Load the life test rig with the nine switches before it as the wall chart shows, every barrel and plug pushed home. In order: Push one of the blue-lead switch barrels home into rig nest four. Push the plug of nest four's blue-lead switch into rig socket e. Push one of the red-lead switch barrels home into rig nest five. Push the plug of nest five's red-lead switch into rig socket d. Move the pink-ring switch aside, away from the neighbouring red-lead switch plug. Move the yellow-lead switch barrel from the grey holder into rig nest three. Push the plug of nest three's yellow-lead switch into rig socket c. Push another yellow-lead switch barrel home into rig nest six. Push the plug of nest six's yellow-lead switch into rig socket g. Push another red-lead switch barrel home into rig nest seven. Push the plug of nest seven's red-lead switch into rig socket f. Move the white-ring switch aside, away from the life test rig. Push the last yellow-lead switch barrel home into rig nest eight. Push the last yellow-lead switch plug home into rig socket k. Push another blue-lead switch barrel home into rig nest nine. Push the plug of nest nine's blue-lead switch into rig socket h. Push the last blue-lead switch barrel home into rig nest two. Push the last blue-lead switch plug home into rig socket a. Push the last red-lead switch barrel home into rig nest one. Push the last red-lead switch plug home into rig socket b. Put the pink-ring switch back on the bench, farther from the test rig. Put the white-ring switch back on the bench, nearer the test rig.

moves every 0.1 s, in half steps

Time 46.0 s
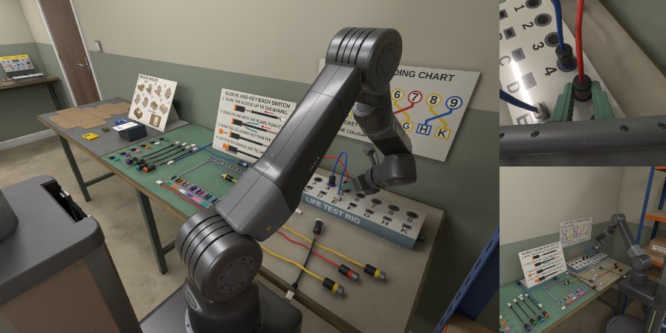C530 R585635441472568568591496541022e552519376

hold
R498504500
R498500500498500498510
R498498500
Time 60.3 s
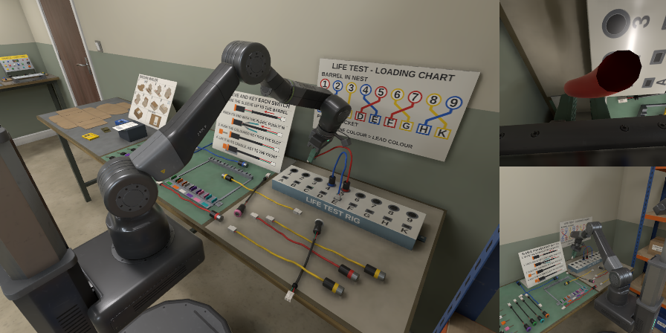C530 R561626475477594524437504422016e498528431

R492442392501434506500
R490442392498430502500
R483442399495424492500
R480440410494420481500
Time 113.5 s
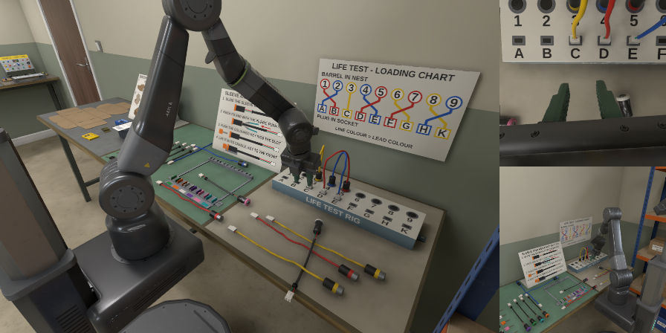C530 R543622426519595525583499444035e473495402

R486540389449458530500
R485540383444456526500
R483532379442454520500
R481524375441454514500
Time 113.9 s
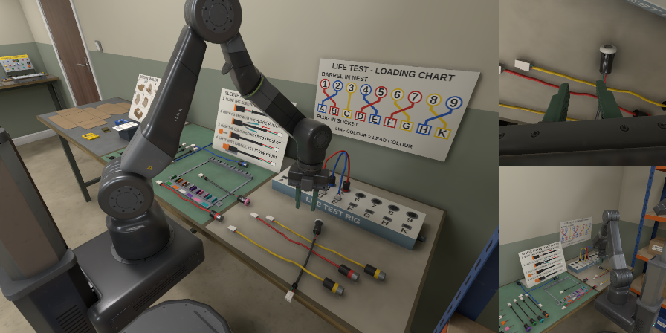C530 R541630401497599489597500474035e483501403

R481512377443450508500
R483500383448446504500
R489490401456446499500
R493486418463448494500
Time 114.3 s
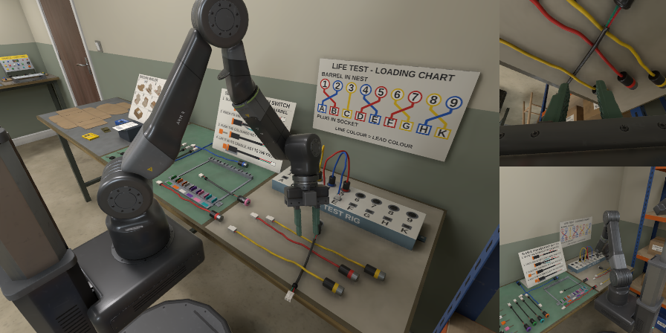C530 R538631377505588454599500511035e485502401

R499484438471448493500
R503482451477450492500
R504484463483456492500
R505488471487460493500
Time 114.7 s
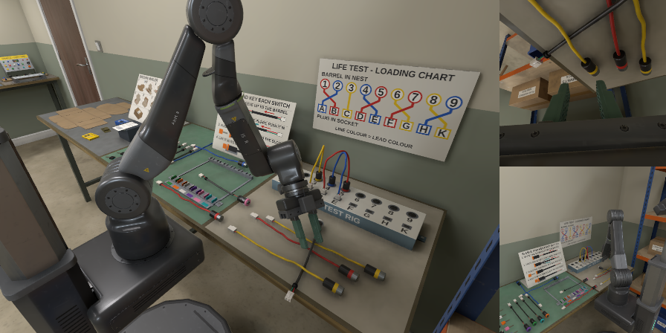C530 R539627365528578445589500545035e483500394

R507492475489462493500
R508496477491464493500
R508504481493468495500
R508512483495470494500
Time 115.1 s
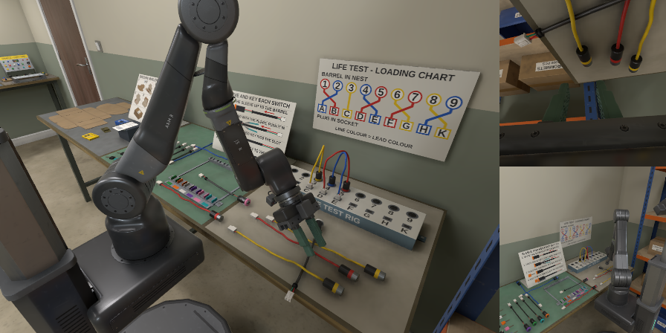C530 R540627360545573449574500567035e484499384

R509520487498476496500
R505528489498482496500
R506530495498488496500
R502526498
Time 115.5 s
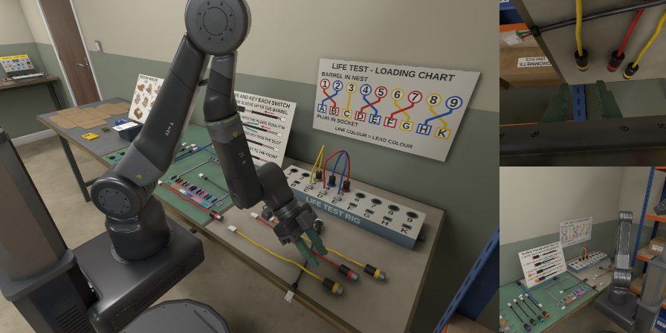C530 R542633358554571454564500576035e489503375

R500514500
hold
hold
R505510493
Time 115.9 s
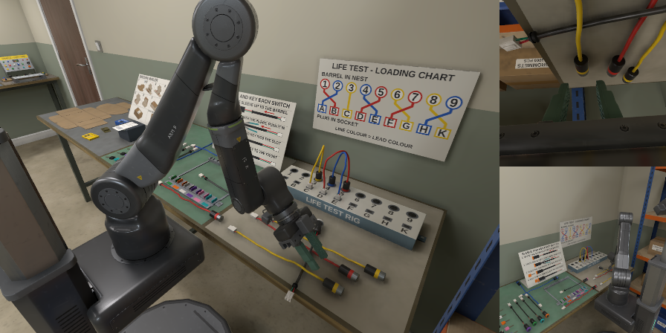C530 R542635358554571455564500577035e491505374

R515524486500498500500
R520538482
R520542482
R515536486
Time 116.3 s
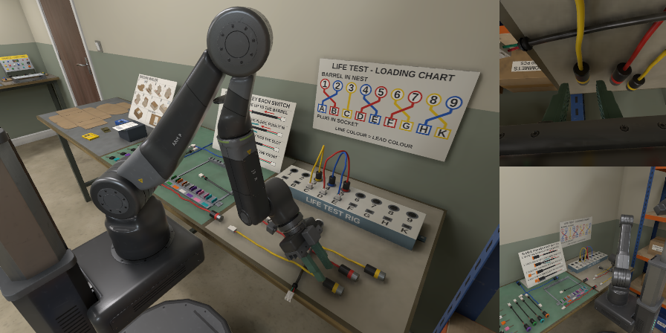C530 R546642354555571455563500577035e499511370

R511526491
R507520493
R509518493
R507516493
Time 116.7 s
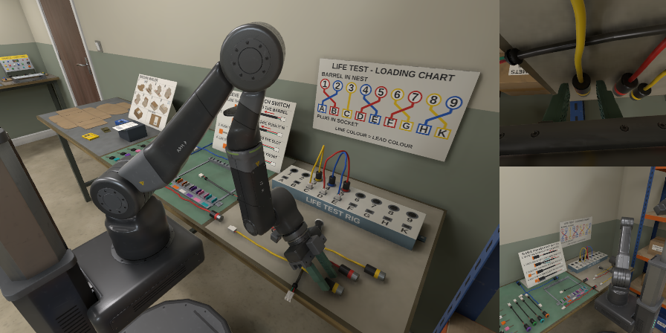C530 R549647352555571455563500577035e503516368

R504512496
hold
R500500500
hold
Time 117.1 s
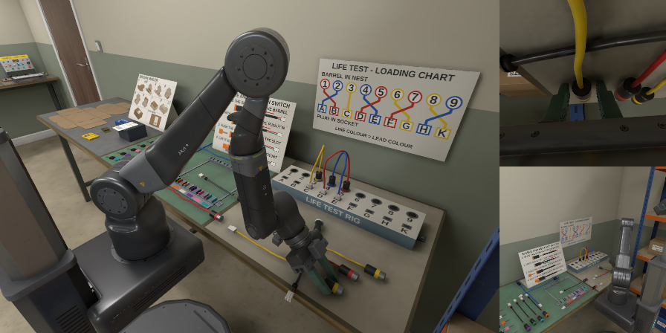C530 R550649352555571455563500577035e504518367

R498498500500500500465
hold
hold
hold
hold
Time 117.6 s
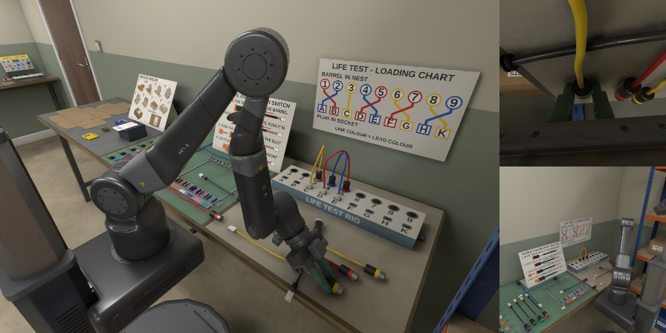C530 R550649352555571455563500577022e504518367

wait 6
R498500502
hold
hold
hold
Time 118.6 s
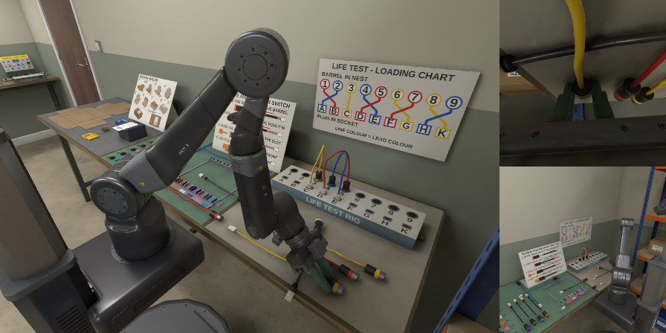C530 R550649352555570455563500577022e505518367

R498490500
R498478502
R496460502
R492442503500500498500
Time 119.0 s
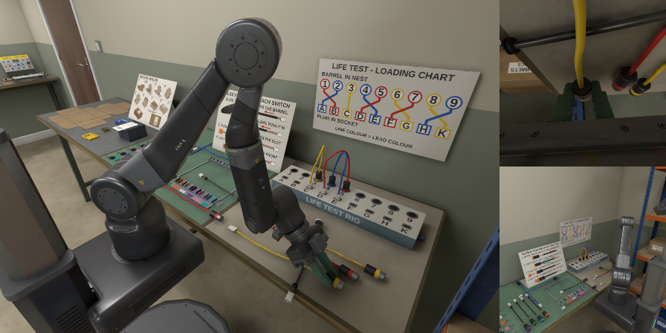C530 R549643352555571455563500577022e501514368

R487422505498500496500
R483406508496500496500
R477390514495498494500
R472382519495498494500
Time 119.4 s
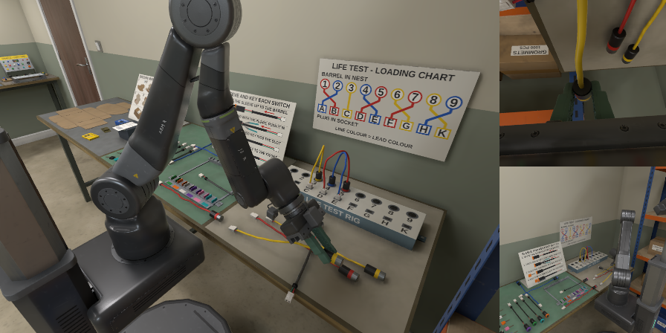C530 R545622354558568454562500578022e484499373

R466380522495498494500
R465380526495500494500
R465382532495500494500
R466386538495500494500
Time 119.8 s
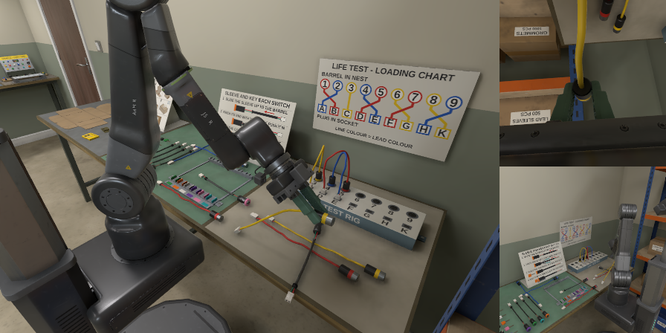C530 R538596361561564453562500579022e455486381

R464394544
R467402552498502498500
R474410561500502502500
R481416570503504506500
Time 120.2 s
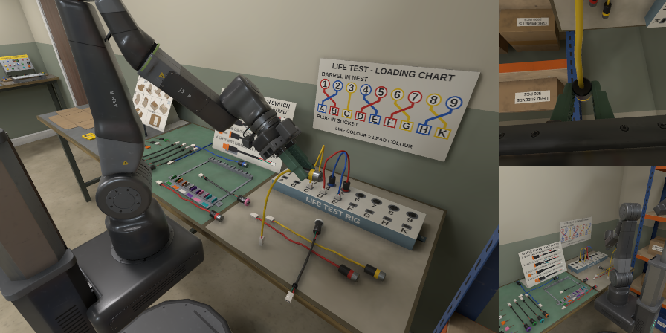C530 R532576372561563452562500578022e431481382

R490428579507506509500
R501442584509508513500
R516456589514510517500
R528466592516510518500
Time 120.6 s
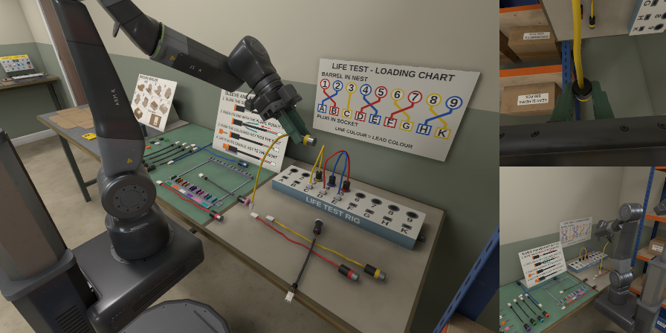C530 R532564391551573455567500575022e427481382

R540480592520512522500
R550490591523514524500
R563496586527516525500
R573500581529516527500
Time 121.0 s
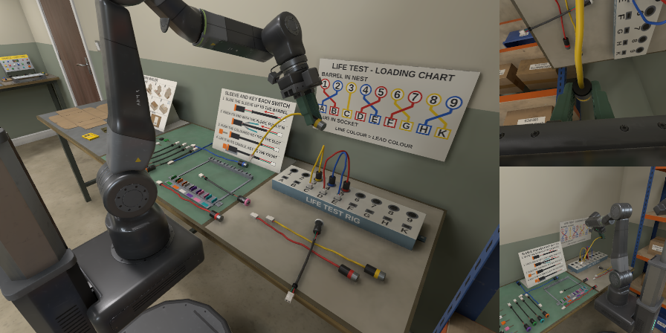C530 R544562410532588465574500567022e443483393

R580504574531516527500
R588508569531516523500
R591508561530516521500
R592510552530514519500
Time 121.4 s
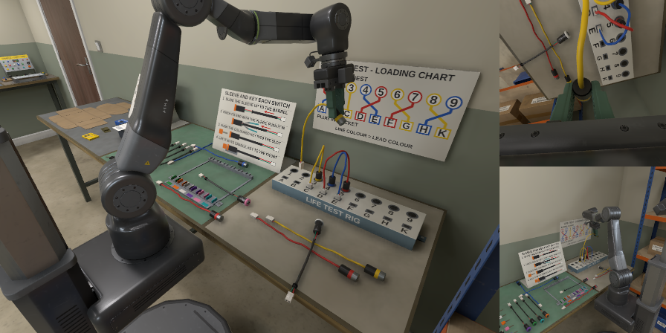C530 R563564425512598483582501558022e467493404

R589510543528514517500
R586510535526514515500
R577510526521512512500
R568512519519510508500
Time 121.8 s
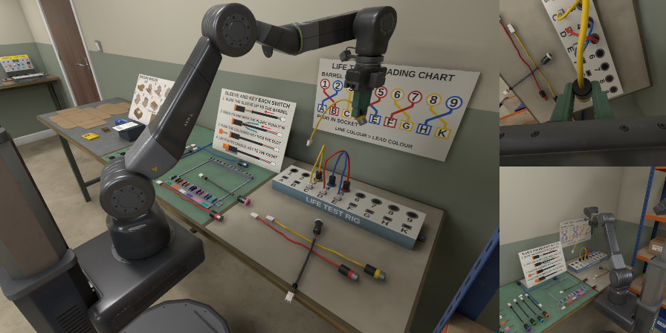C530 R581567432500600499587501550022e489508410

R556512514515508504500
R547512511508506503500
R537518510504504502500
R529526509
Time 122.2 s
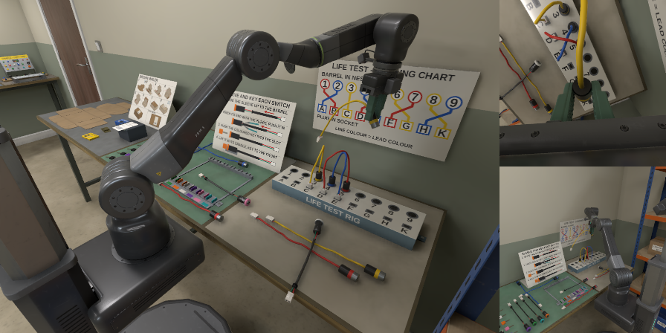C530 R592571434497600505588500547022e502521412

R519542508498502498500
R511558507496502496500
R505578508498500498500
R501590508504500502500
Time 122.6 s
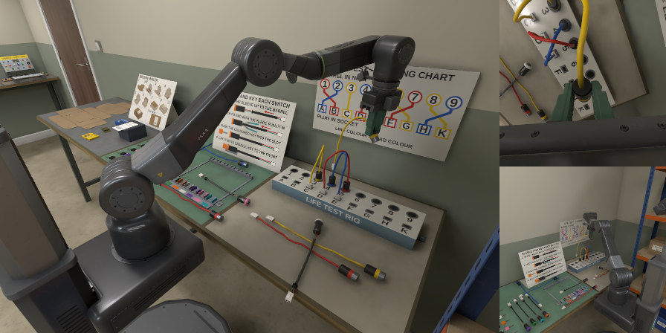C530 R594585436498600504589500546022e505525414

R499592506511500505500
R494584503517500508500
R492574501525500511500
R492570497534500516500
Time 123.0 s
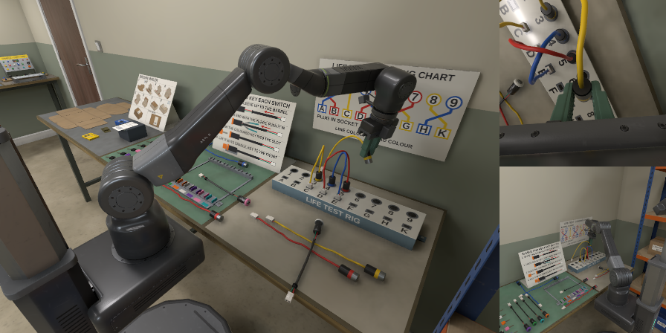C530 R594604437490598518589500546022e508528411

R495568494543500522500
R501566492549500525500
R503562490549500523500
R503556488545500521500
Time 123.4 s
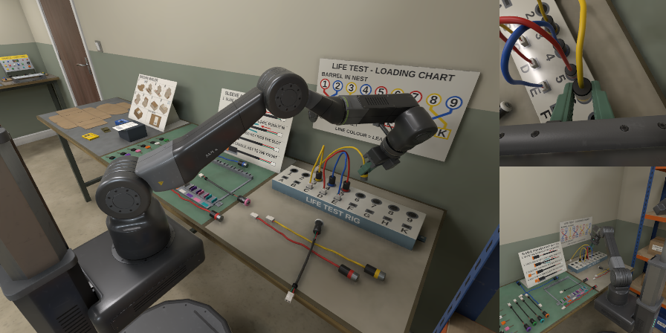C530 R595618435474583549589500546022e518540402

R501550490534500516500
R501548492523500512500
R499536494513500507500
R498522496
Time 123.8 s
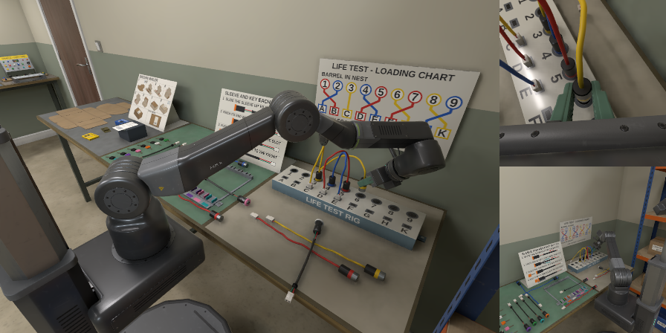C530 R595628433468573561589501546022e525552396

R498508498502500500500
hold
hold
hold
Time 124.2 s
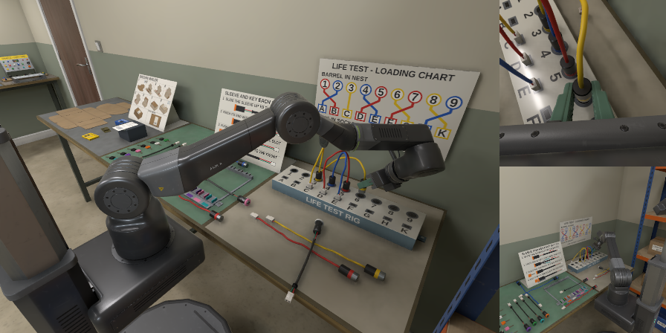C530 R595629433468573561589500546022e525553396

hold
hold
hold
R496496498
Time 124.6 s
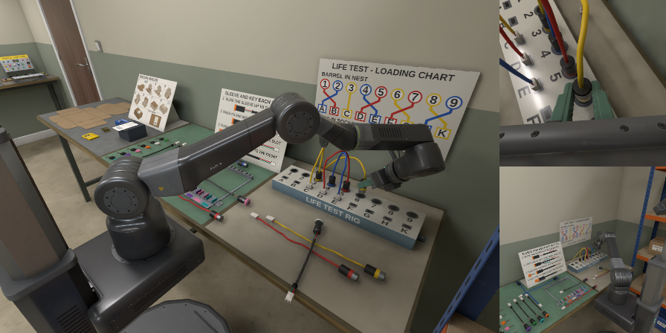C530 R595629433468573561589500546022e525553396

hold
hold
hold
hold
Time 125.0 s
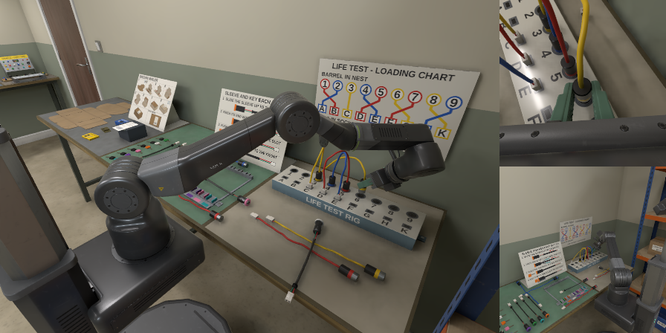C530 R595629433468573561589500546022e525553396

hold
R498500500
R498504500
R496506500502500500500
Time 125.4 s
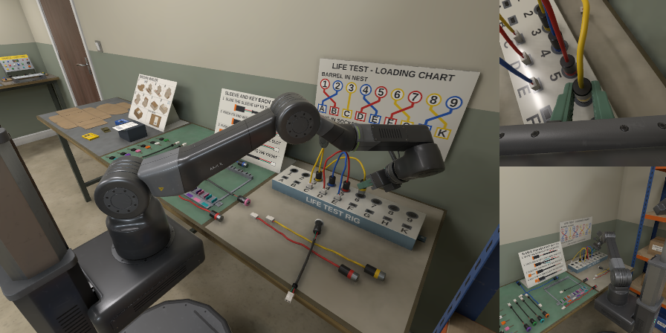C530 R595629433468573561589500546022e525554396

R496506500
R496506500
R498508500
R498508500
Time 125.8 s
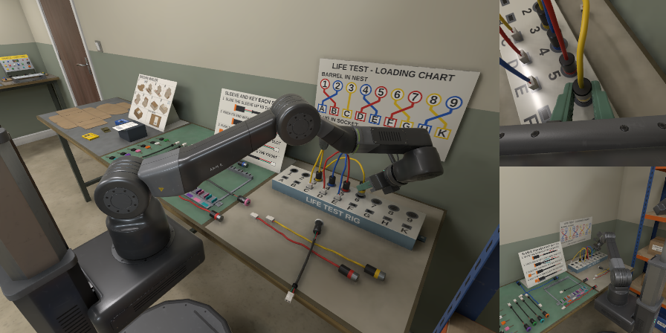C530 R595632433468572561589500546022e526554396

R498508500
R496508500
R496508500
R496508498
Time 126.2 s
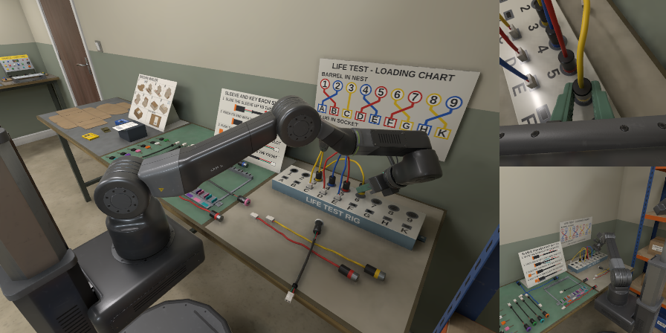C530 R595633433468572561589500546022e526555396

R498510500
R498512500
R498514500
R498514500
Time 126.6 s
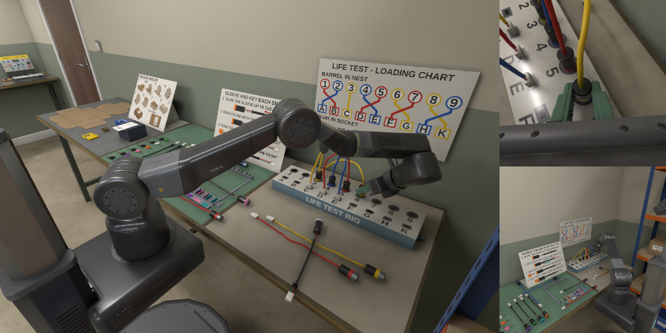C530 R595635433468572562589500546022e527557396

R498516500
R498516500
hold
hold
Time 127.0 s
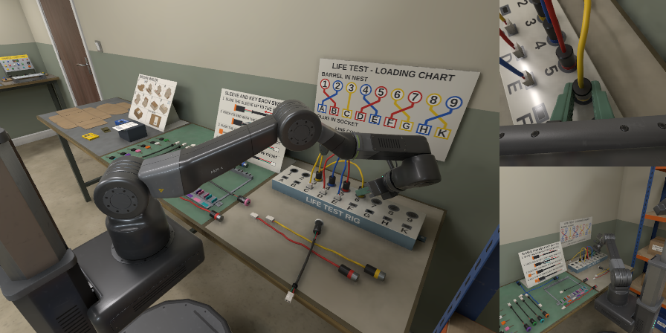C530 R595636433468572562589500546022e527558396

hold
hold
R498502500
R498498500500502500510
R498496500
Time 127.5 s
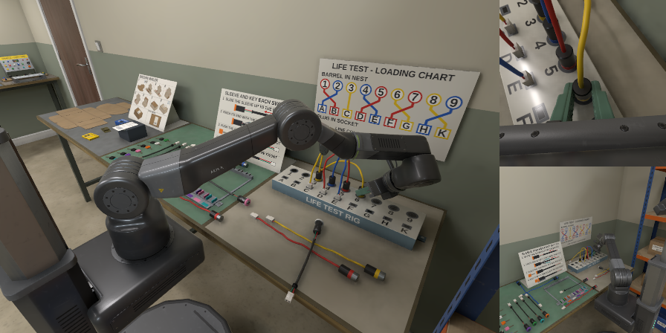C530 R595636433468572562589500546022e527558396

R498496500500500498500
hold
hold
hold
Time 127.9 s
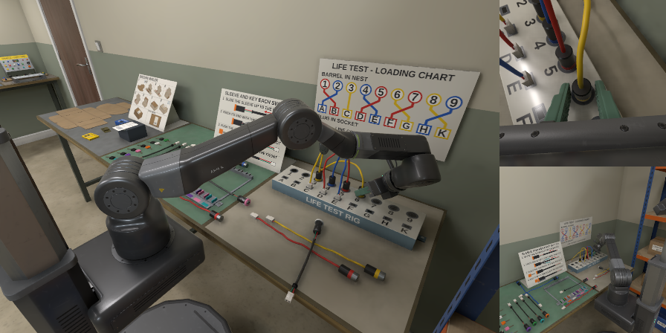C530 R595636433468572562589500546032e527557396

hold
hold
R498488498
R498474498
R498452498498502500500
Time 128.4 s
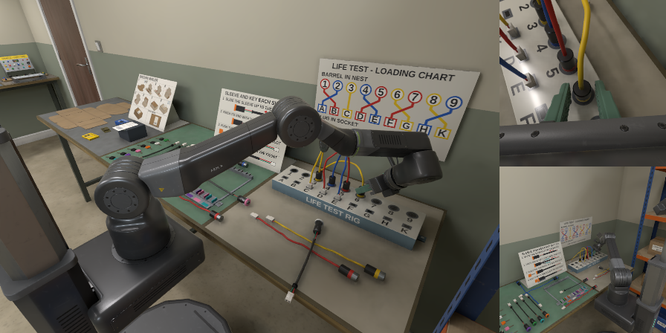C530 R595632433468572562589500546032e526556396

R496432500498508500500
R495408507494524499500
R491394511490540499500
R488386515486560500500
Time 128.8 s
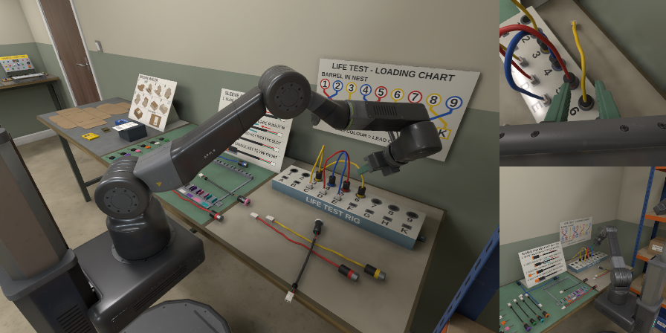C530 R594613435483576563597501525032e518538396

R488392519482574500500
R488398523480580504500
R491408525481580508500
R497418525485574510500
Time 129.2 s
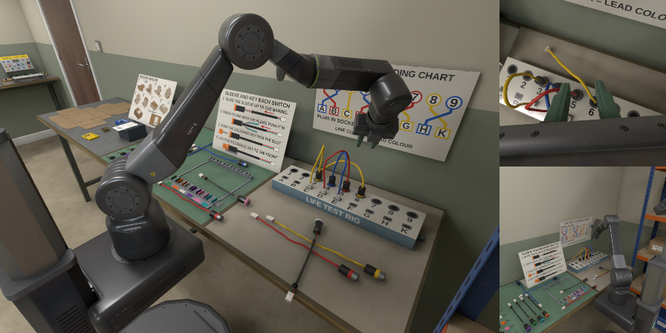C530 R593592440515584553594505467032e498512399

R501430528487568511500
R509452529491558513500
R513468531495544511500
R515486525499528508500
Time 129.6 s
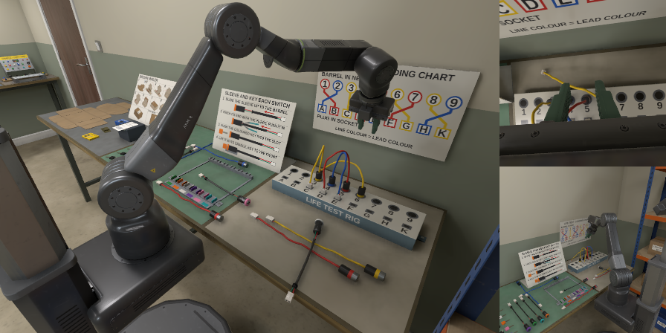C530 R595583446525588540574509433032e491508405

R512494519503514506500
R507500509
hold
R496498500
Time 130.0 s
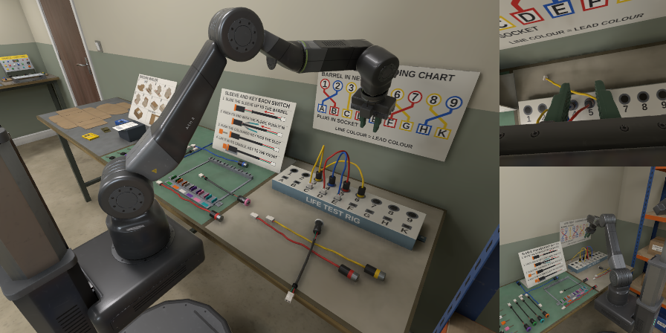C530 R597583448525588540571511431032e493510407

hold
hold
hold
B500496500
B500485500
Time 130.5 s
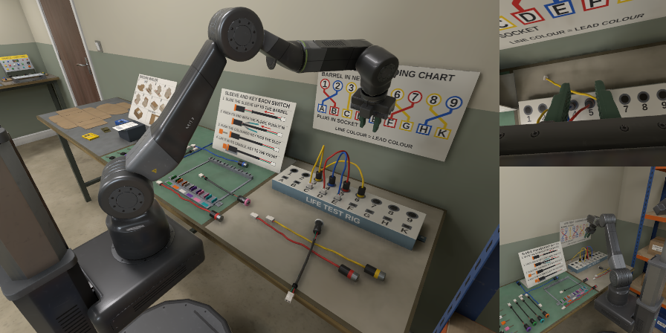C530 R597583448525588540572511431032e493510406

B500470500
B500456500
B500447500
B500443500
